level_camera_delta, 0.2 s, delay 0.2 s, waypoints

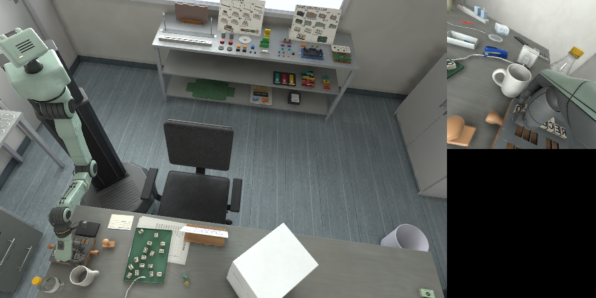R -636 1437 283, 18 98 -3, -16 0 -99, 12, tips 20 33 149, 21 76 151, 8 54 76, -13 52 67. Base. Camera 1500, 4 84 55, 100 -5 0

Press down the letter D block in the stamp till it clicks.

R500490500500500500504t500497500i499504500m500500502r500498504 B500500500
